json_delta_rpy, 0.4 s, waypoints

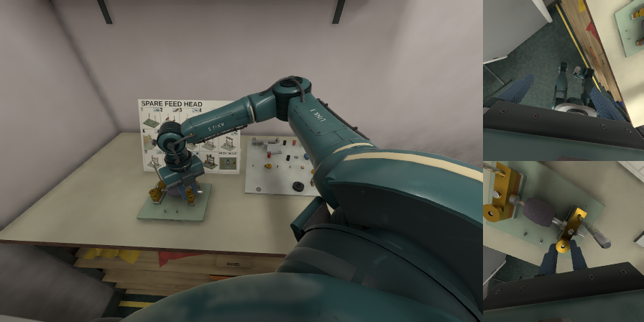R 452 -155 919, -1 1 -100, -7 -100 -1, 25. L 305 177 1165, 0 0 -100, 0 -100 0, 110. Base. Head -42 40. Camera 92 -57 1333, 57 -51 -64, -67 -74 0

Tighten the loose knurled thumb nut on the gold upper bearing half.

{"right": {"position": {"x": 1.9, "y": 3.3, "z": 0.0}, "rotation": {"roll": -0.6, "pitch": 0.3, "yaw": -50.4}, "grip": 0.00}, "left": {"position": {"x": 0.2, "y": -0.1, "z": -0.4}}, "base": {"forward": 0.1, "left": 0.0, "turn_left": 0.0}, "head": {"pan": 0.1, "tilt": 0.0}}
